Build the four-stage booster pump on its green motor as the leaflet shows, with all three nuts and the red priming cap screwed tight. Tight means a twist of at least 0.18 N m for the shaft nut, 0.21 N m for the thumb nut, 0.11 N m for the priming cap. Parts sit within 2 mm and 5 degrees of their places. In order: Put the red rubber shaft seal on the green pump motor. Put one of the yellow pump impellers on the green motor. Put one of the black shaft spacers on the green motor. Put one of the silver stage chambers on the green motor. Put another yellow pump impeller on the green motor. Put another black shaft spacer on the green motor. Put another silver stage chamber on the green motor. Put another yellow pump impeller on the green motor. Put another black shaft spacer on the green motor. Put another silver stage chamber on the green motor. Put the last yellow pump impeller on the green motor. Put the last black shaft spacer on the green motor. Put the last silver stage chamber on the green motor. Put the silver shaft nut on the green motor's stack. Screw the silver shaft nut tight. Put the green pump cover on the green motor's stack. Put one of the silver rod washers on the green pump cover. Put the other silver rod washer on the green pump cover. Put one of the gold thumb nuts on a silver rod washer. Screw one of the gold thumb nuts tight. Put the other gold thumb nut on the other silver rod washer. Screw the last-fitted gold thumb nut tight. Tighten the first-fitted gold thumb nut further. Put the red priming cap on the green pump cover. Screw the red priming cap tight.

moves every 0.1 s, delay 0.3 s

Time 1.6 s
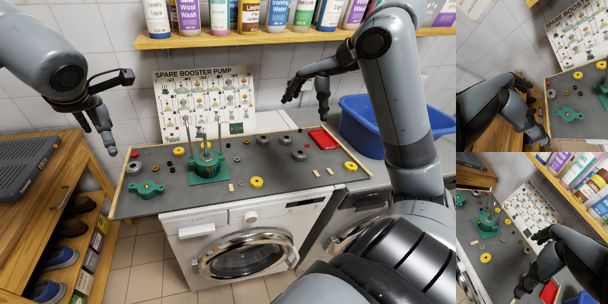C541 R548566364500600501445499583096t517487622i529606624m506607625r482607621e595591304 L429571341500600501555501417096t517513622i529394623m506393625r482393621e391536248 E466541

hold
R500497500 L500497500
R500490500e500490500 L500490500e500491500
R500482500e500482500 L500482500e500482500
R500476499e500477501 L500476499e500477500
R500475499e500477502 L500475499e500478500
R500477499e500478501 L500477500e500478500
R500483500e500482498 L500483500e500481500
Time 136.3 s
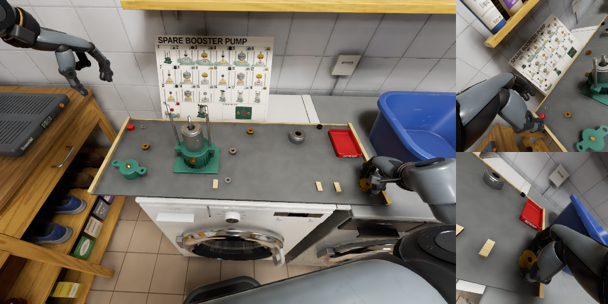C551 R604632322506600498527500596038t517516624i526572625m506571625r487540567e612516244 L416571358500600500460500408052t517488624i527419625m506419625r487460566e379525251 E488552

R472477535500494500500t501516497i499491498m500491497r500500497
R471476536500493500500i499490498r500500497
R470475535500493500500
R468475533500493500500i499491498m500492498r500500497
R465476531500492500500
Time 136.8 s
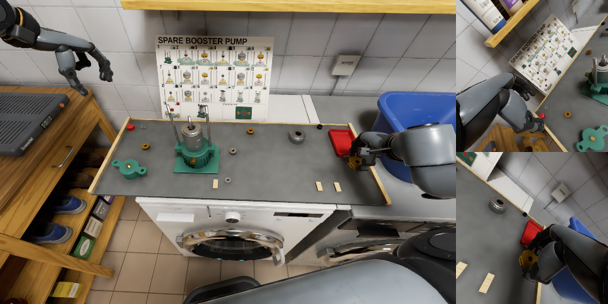C551 R593620335507600499519500598036t517519623i526572625m506571625r487540563e610513249 L416571358500600500460500408052t517488624i527419625m506419625r487460566e379525251 E488552

R463476529501491500500
R462476526501491500500r500501498
R459476522500491500500
R457476519500491501500
R455477515501490501500r500501498
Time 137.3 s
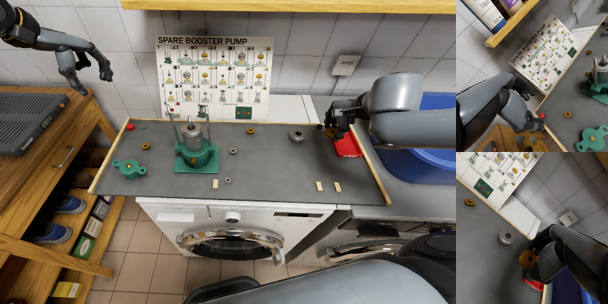C551 R575607353507600499504500600036t517519623i526571625m506570625r487540559e613519259 L416571358500600500460500408052t517488624i527419625m506419625r487460566e379525251 E488552

R454478511501490500500
R453479506500491500500
R452479503500492500500
R451481500500492500500
R450482497500492500500
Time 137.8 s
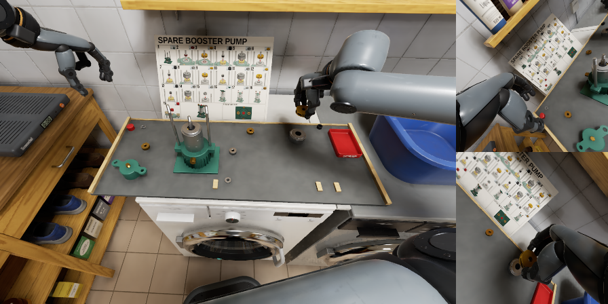C551 R552595363507600501486500599036t517519623i526571625m506570625r487542557e618540274 L416571358500600500460500408052t517488624i527419625m506419625r487460566e379525251 E488552

R451483493500492500500
R451483491500493500500
R451484489500493501500
R451485488500494501500
R452486486500494500500e466499529
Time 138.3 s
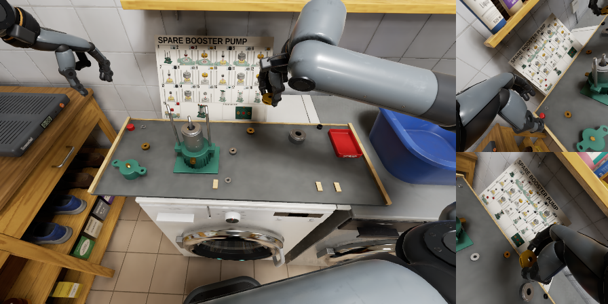C551 R525584362507600502471500596036t517519623i526571625m506570625r487542556e608555295 L416571358500600500460500408052t517488624i527419625m506419625r487460566e379525251 E488552

R452487485500494500500
R452488484500495501500
R451489484500496501500
R451492483500496500500
R454497483500496500500
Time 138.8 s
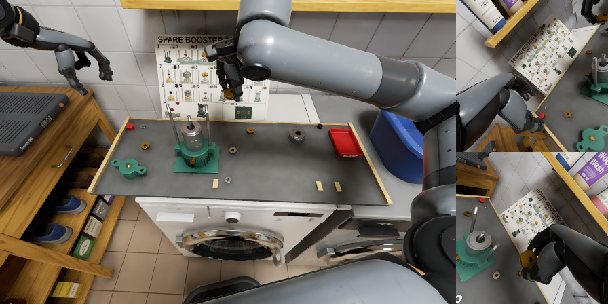C551 R499576355506600502460500592036t517519623i526571625m506570625r487542556e590557312 L416571358500600500460500408052t517488624i527419625m506419625r487460566e379525251 E488552

R468510488
R484523494501498501500
R496526498
R500521499
R501512500
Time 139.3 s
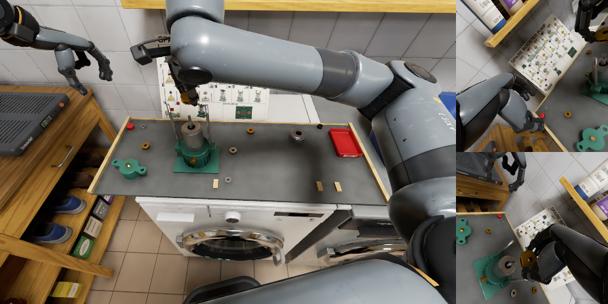C551 R475574347506600502454501589036t517519623i526571625m506570625r487542556e570556321 L416571358500600500460500408052t517488624i527419625m506419625r487460566e380525251 E488552

hold
hold
hold
R500502500500499500500
R499505500500497500500
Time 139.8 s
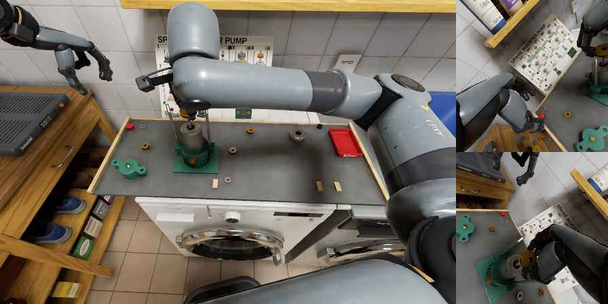C551 R474583347505600503453500588036t517519623i526571625m506570625r487542556e571561320 L416571358500600500460500408052t517488624i527419625m506419625r487460566e379525251 E488552

R499507500
R500508500e502500499
R500510500
R500512499
R501514499
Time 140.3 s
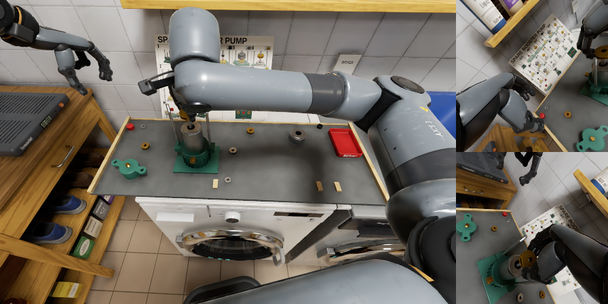C551 R473585347505600503451500587036t517519623i526571625m506570625r487542556e571562320 L416571358500600500460500408052t517488624i527419625m506419625r487460566e379525251 E488552

R501513500
R500511500
R500509500
R500506500
R500504500
